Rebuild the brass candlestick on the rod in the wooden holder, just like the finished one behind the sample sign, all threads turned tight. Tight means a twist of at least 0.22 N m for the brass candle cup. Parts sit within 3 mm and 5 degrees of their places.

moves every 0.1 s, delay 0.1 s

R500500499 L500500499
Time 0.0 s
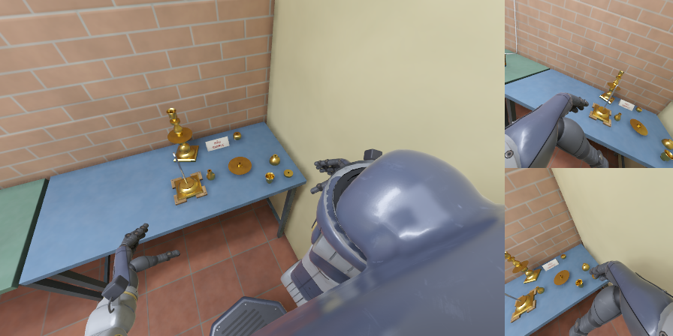C550 R549625342424562518534514593096t515488623i521606624m504606625r487607622l472604602e532639274 L439634298543555572583506445096t515512623i521394624m504394625r487393622l472396602e462628174

B504500500
R500499499 B513499500
B525498500
B537498500
B546497500
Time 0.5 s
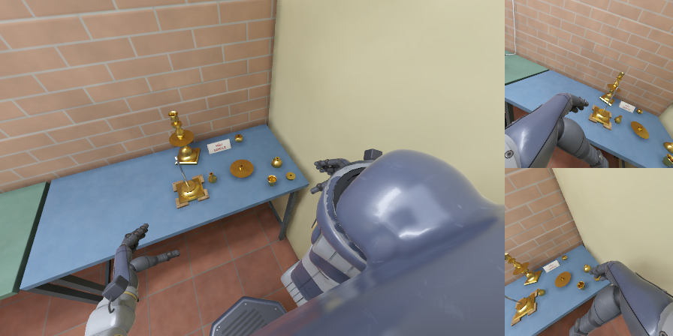C550 R549624343424562519534513593096t515488623i521606624m504606625r487607622l472604602e532639274 L439634299543555572584507445096t515512623i521394624m504394625r487393622l472396602e462629174

B552496500
L499500501 B555496500
B555497500
B552497500
B545497500
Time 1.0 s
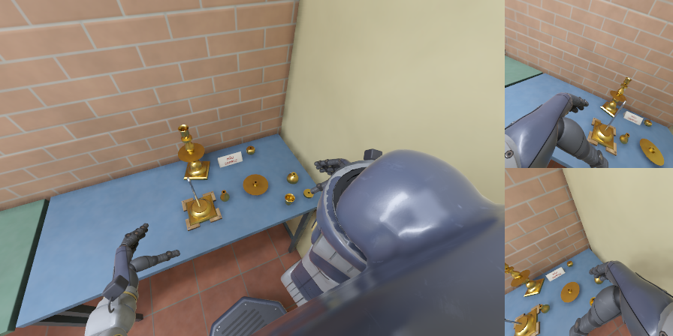C550 R549625342424562518534514593096t515488623i521606624m504606625r487607622l472604602e534639271 L439635298543555571583506445096t515512623i521394624m504394625r487393622l472396602e464628171

B536498500
B525498500
B513499500
hold
hold
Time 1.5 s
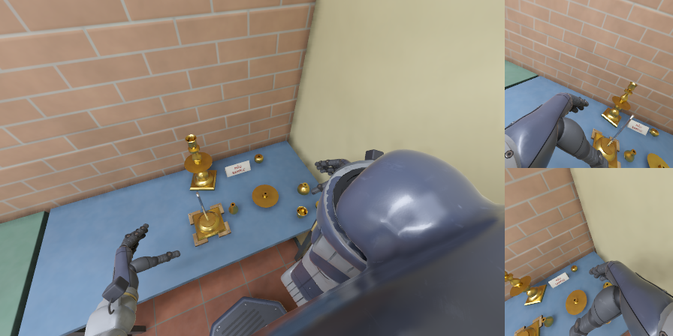C551 R550625341424562518534514593096t515488623i521606624m504606625r487607622l472604602e533639272 L440635297543555571583506445096t515512623i521394624m504394625r487393622l472396602e464628172

hold
hold
hold
hold
hold
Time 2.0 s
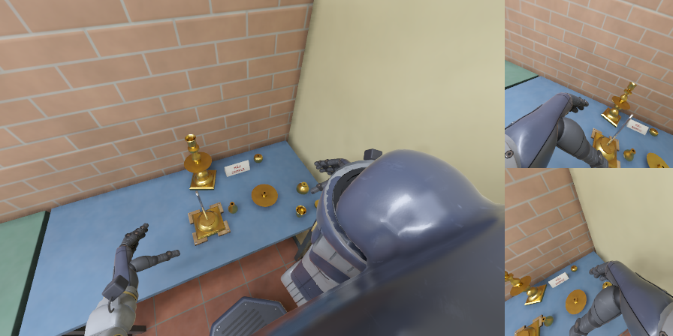C550 R550625342424562518534514593096t515488623i521606624m504606625r487607622l472604602e532639274 L439635298543555571583506445096t515512623i521394624m504394625r487393622l472396602e463628174

hold
hold
Rm500498500
Ri498500500m500481499r500489501l500498501
Ri496500500m500456485r500458494l502476507
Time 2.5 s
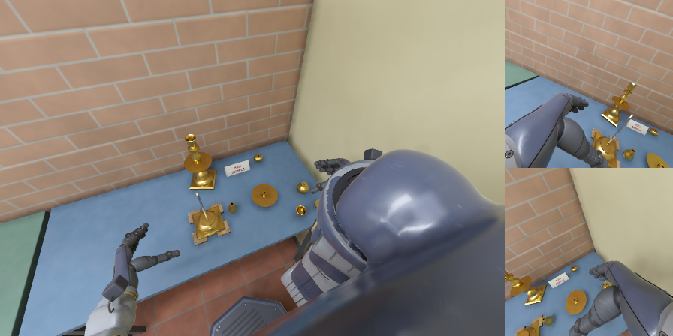C550 R549624342424562518534514593096t515488623i521606624m504605625r487606622l472604602e532639274 L439634298543555572583506445096t515512623i521394624m504394625r487393622l472396602e462628174

Ri495500500m502445462r502437467l506446496
Rm502458456r503449447l507439468
Ri498500500m502482469r502476456l505461455
Rr501496479l501489465
Rm500499494l500501483
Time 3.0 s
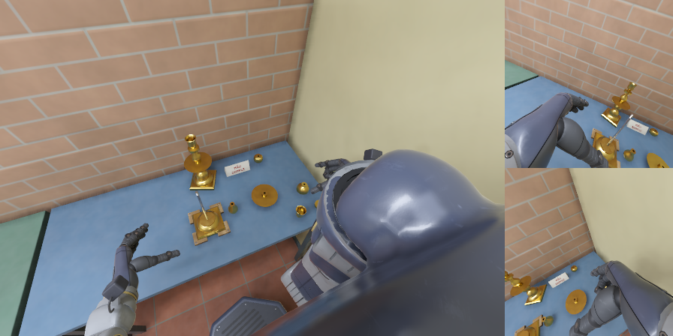C550 R549625342424562518534514593071t515488623i516605624m506544579r490539571l479538566e532639274 L439634298543555572583506445096t515512623i521394624m504394625r487393622l472396602e462628174

Rt500501500i500499500m500500495r500501495
R501504502500501498500t500509501i500491501r500501496l501500497
R503512507499503496500
R506522513498505493500t500508501i500492501
R509532518497507490500t500503501
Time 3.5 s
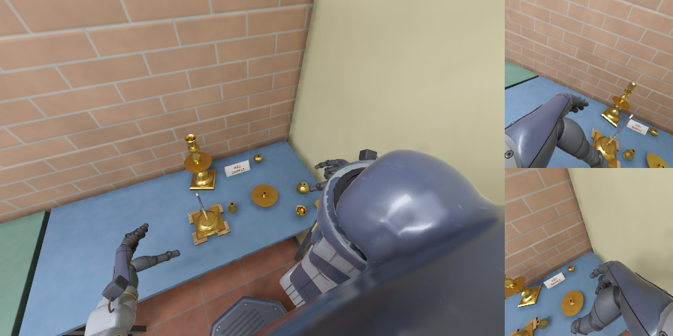C550 R551628345427566520537513592059t515496624i516597625m506544574r490540566l479539560e531639273 L439634298543555572583506445096t515512623i521394624m504394625r487393622l472396602e462628174

R510538522497508488500t500508501i500491501m500500499r500500499l500500499
R511540524497509487500t500501500i500499500m501500500
R511541525497510487500t500506501i500494501m500500499
R511542525497510487500t500499499i500503499m500500501
R511542524496510486500l500500501
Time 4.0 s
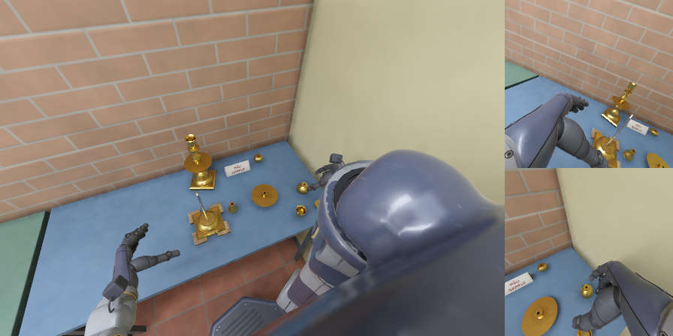C550 R557651358447581525553509584050t515502625i516590626m506544574r490540566l479539559e529638266 L439634298543555572583506445096t515512623i521394624m504394625r487393622l472396602e462628174

R511542524496510486500r500500501
R509540524497509488500
R506539522498507490500
R502533516499505492500
R499523509
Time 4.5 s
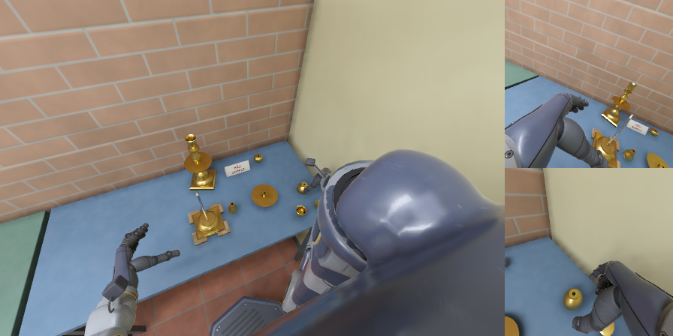C550 R563674371469592525566502575053t515501624i516593625m506544575r490540566l479539560e531638267 L439634298543555572583506445096t515512623i521394624m504394625r487393622l472396602e462628174

R498513504
R499505501
R500500499500501500500
hold
R500500499t500503500i500497500
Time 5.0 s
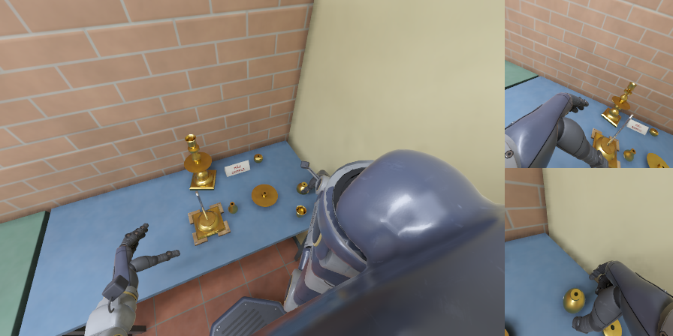C550 R562678373472593525568500574053t515501624i516593625m506544575r490540566l479539560e531638267 L439634298543555572583506445096t515512623i521394624m504394625r487393622l472396602e462628174

R499506501i500496501
R496514503t500512501i500487501m500500498r500500498l500500498
R494520505500500499500t500504500i500496500m500500499r500500499l501500500
R493523506t500510500i500491500m500500499r500500499l500500499
R494520506t500498500i500503500m500500501r500500501l500500501
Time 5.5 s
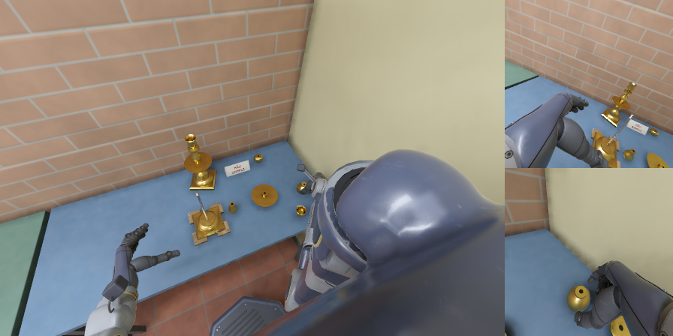C550 R560686375473593525568500574040t515509625i516584626m506544573r490540565l479539559e532638268 L439634298543555572583506445096t515512623i521394624m504394625r487393622l472396602e462628174

R496514504
R498508502
R499503500
hold
hold
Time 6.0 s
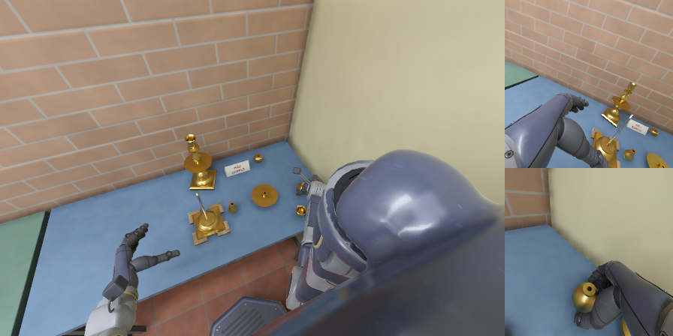C550 R559691377473593525568500574043t515507625i516586626m506544574r490540566l478539560e533639269 L439634298543555572583506445096t515512623i521394624m504394625r487393622l472396602e462628174

Rt500504500i500496500
hold
R500500499
Ri499496500
Rt499504500i499496500
Ri500496500
Rt499504500i500501500
hold
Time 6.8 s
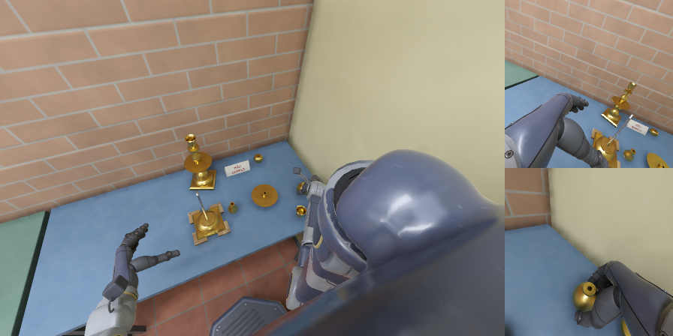C550 R558691377473593525568500574036t515511625i515581626m506544574r490540566l478539560e533639269 L439634298543555572583506445096t515512623i521394624m504394625r487393622l472396602e462628174

Rt500504500
Rt500504500
hold
Rt499504500
hold
Rt500505499i501495499
Rt501518497i502482497m500500497r500500497l501500498
Rt502529493i503472494
R500497499t502531492i503470493m500500497r500500497l501500497
R499488499t501533491i503469492m500500497r500500497l501500497
R496478498501498500500t502532492i503468492m500500497r500500497
R484470494501492500500m500500497r500500497l500500498
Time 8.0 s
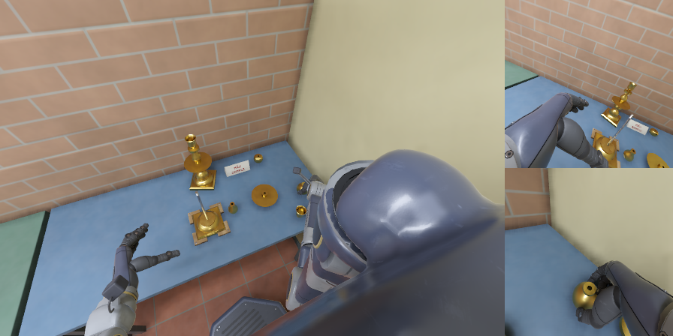C550 R558690376473593525568500574031t515516624i516580625m506544571r490540563l479539557e532638268 L439634298543555571583506445096t515512623i521394624m504394625r487393622l472396602e462628174

R472467489500487500500m500500497r500500497l500500498
R464469485500484500500
R461472484500482500500m500500497r500501497l500501498
R460473484500481501500
R460473484500481501500m500500497l500501498
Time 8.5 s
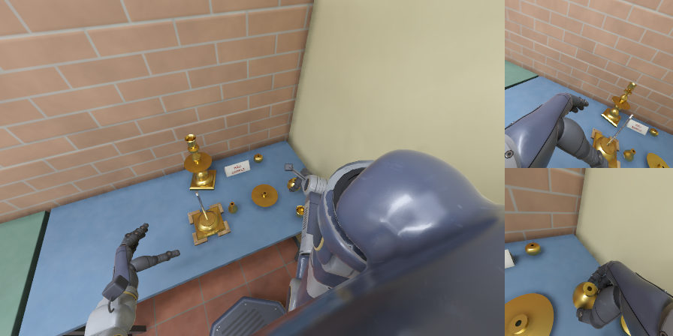C550 R541673370467593517545500589031t515516624i515579625m506544566r490540558l479540553e531637261 L439634298543555572583506445096t515512623i521394624m504394625r487393622l472396602e462628174

R460474485500481500500
R459474484500481500500t504533491m500501498r499501499l500501499
R460474484500481501500
R460473484500481501500
R460473485500481501500r500502499l500501499
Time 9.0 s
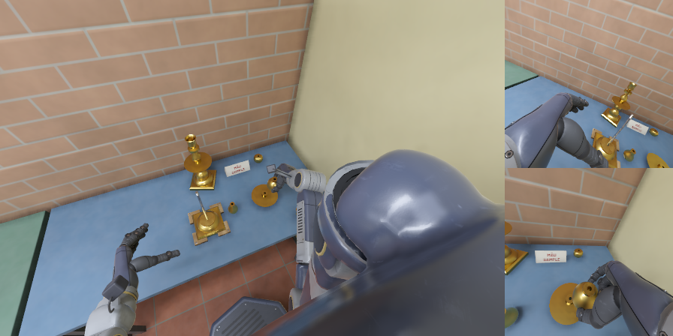C550 R520660362463593505514500599031t515516624i515579625m506545563r490541557l478541551e532637259 L439634298543555572583506445096t515512623i521394624m504394625r487393622l472396602e462628174

R460474485500482500500
R460474485500482500500
R460473484500482501500
R460473484500481501500
R460474484500481500500
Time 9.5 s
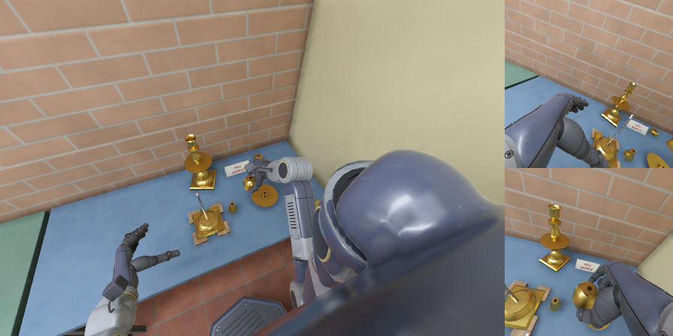C550 R498646353464593493479500598031t515516624i515579625m506545563r490543556l478542551e535638266 L439634298543555572583506445096t515512623i521394624m504394625r487393622l472396602e462628174

R460474485499482500500
R459474485499482501500e502499539
R459474484500482501500
R461477484500483500500
R461486483500487500500
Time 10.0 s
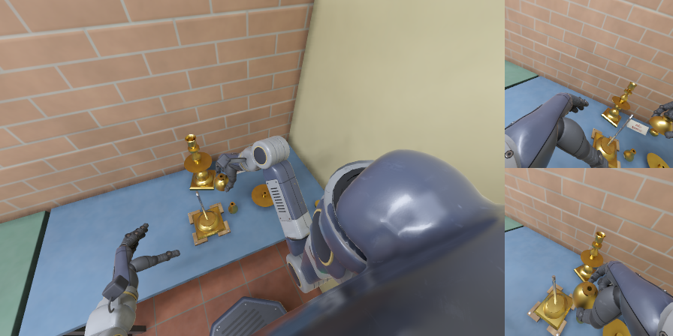C550 R473631343469593479444500583031t515516624i515579625m506545563r490543556l478542551e535637289 L439634298543555572584506445096t515512623i521394624m504394625r487393622l472396602e463628174

R464496485500492501500
R472502488500496501500
R482504491
R492502495t505533491
R498500498
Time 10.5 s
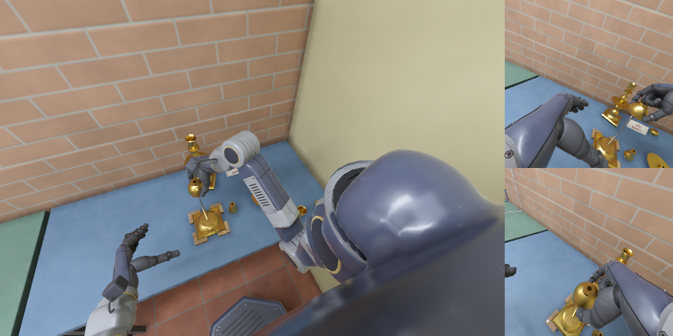C550 R457631337472593476435500576031t515516624i515579625m506545563r490543556l478542551e533636293 L440634298543555572583506445096t515512623i521394624m504394625r487393622l472396602e463628174

hold
hold
hold
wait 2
R502498499
hold
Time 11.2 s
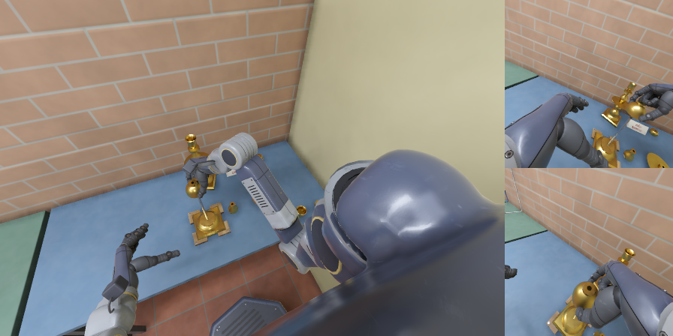C550 R457631337472593476435500576031t516516624i515579625m506545563r490543556l478542551e533636293 L439634298543555572583506445096t515512623i521394624m504394625r487393622l472396602e463628174

hold
hold
R501502498
R502505498
R502506498
R501505499
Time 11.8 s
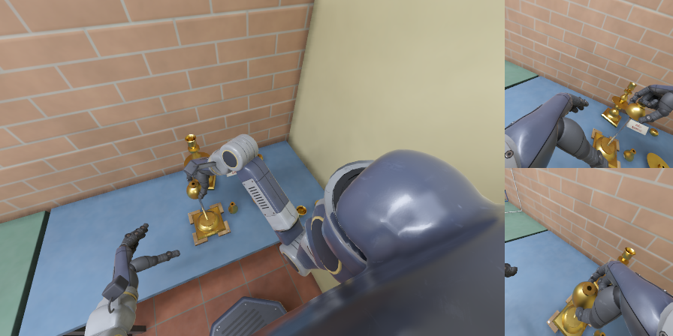C550 R458632337472593476435500576031t517516624i515579625m506545563r490543556l478542551e533637291 L439634298543555572583506445096t515512623i521394624m504394625r487393622l472396602e463628174

R500506499
R500510499
R501519499
R501529499t502533491
R501536499
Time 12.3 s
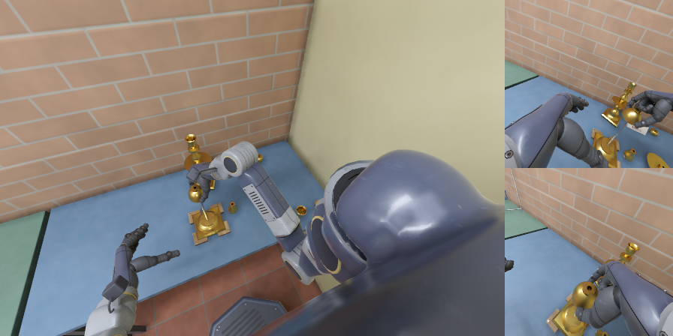C550 R458641337472593476435500576031t517516624i515579625m506545563r490543556l478542551e535638283 L439634298543555572583506445096t515512623i521394624m504394625r487393622l472396602e463628174

R501540499
R501541499
R501542499
R501542499
R501541499
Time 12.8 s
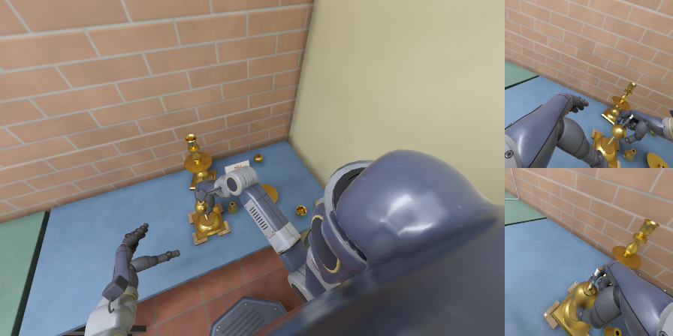C550 R458661337472593475435500576031t516516624i515579625m506545563r490543556l478542551e537639274 L439634298543555572583506445096t515512623i521394624m504394625r487393622l472396602e463628174

R501536500
R501530500
R501521499
R501512499
R501504499
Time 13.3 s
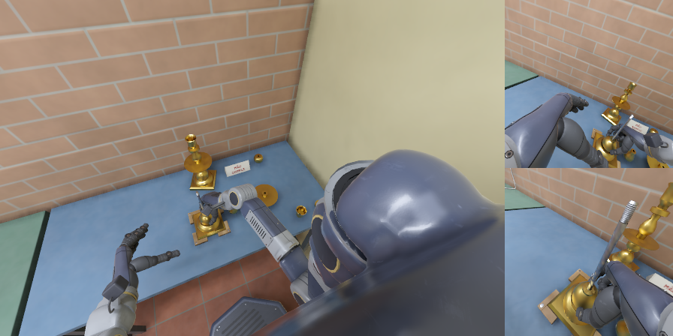C550 R458680337472593476435500576031t516516624i515579625m506545563r490543556l478542551e538638269 L439634298543555572583506445096t515512623i521394624m504394625r487393622l472396602e463628174

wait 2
R500500499t501524495i502475496
Rt501508499i501492499
R500499499500501500500t500499500i500501500
Rt500498500i500502500
R501499499501502500500t500497500i500503500
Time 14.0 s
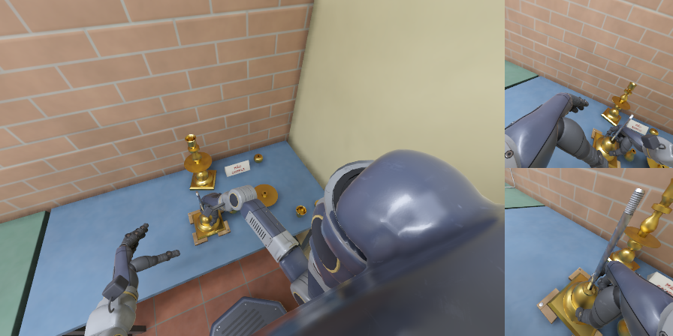C550 R458681337472593476435500576033t516515624i515581625m506545563r490543556l478542551e537638270 L439635298543555572583506445096t515512623i521394624m504394625r487393622l472396602e463628174

R502498500t500497500i500504500
R507494505t500487500i500511500m500499505r500498504l500498503
R514489511500501501500m500499506r500499504l500499503
R520480516500502501500t499491500i500505500m500500506r500498507l501498506
R523472519499505501500m500500506l501499503
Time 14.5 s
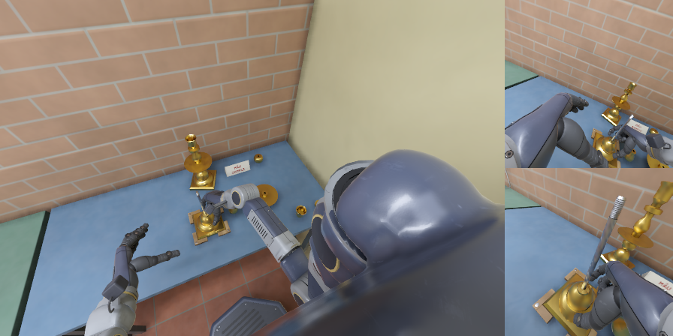C550 R461679340471593477437500578049t516504625i515592625m506544567r490541559l478541553e537638269 L439634298543555572583506445096t515512623i521394624m504394625r487393622l472396602e463628174

R523471522499510502500t499500500m500500505r500500504l501498503
R523475526499515503500m500499504r500500502l501499503
R526485532500517503500m500500502r500500502
R531495539500517503500l500500502
R533501542499516503500r500500502
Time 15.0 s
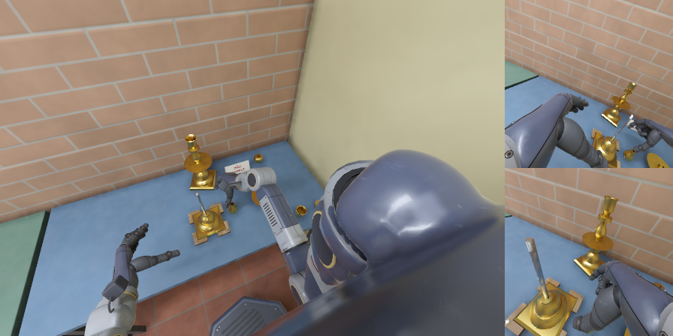C550 R473666354463591483455498589052t515501624i515592625m506543574r490541565l479539558e536639271 L439634298543555572583506445096t515512623i521394624m504394625r487393622l472396602e463628174

R533504542499515503500
R532506542500515503500
R532506541500515503500
R533505541500515503500
R532505541500515502500e505497523
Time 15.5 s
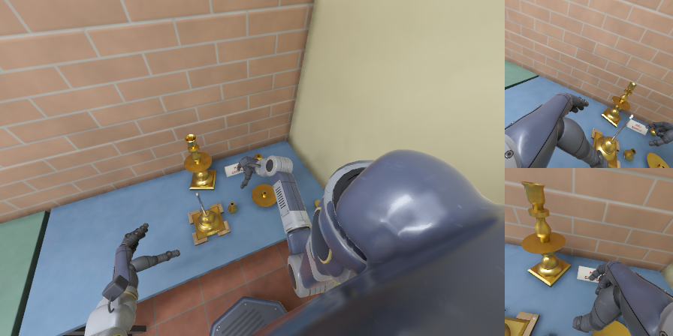C550 R491668378454588494483498599052t515501624i515592625m506544574r490541566l479539559e535638280 L439634298543555572583506445096t515512623i521394624m504394625r487393622l472396602e463628174

R532505541500515502500
R533505541500515503500
R532505541500515503500
R531505541500515502500
R528508539500514502500
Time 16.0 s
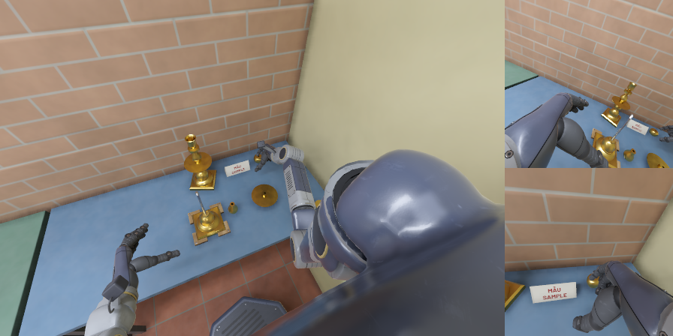C550 R509671402449585507512499599052t515501624i515592625m506544574r490541566l479539559e538636295 L439634298543555572583506445096t515512623i521394624m504394625r487393622l472396602e462628174

R522511535500513502500
R509513523500509501500
R498513510
R496509502
R498502500501501500500
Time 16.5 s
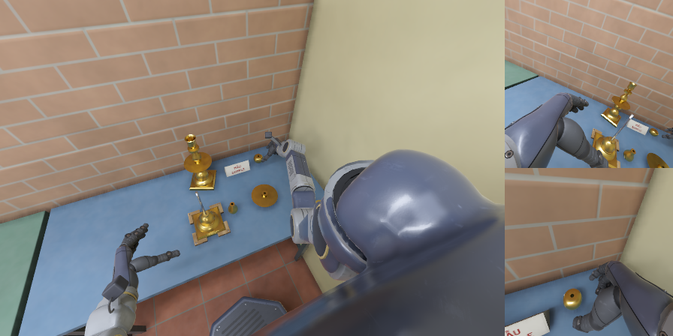C550 R517678418448584516530501595052t515501624i515592625m506544574r490541566l479539559e538631306 L439634298543555571583506445096t515512623i521394624m504394625r487393622l472396602e462628174

hold
hold
hold
hold
R499499498
hold
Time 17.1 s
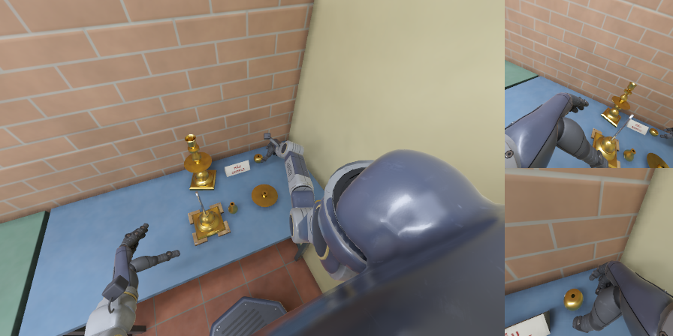C550 R517679418448584517531500595052t515501624i515592625m506544574r490541566l479539559e538631306 L439634298543555571583506445096t515512623i521394624m504394625r487393622l472396602e462628174

hold
hold
R495507501t500508500i500495500
R489515502t500510500
R486519503t500504500i500495500
R487520503t500503500i500495500
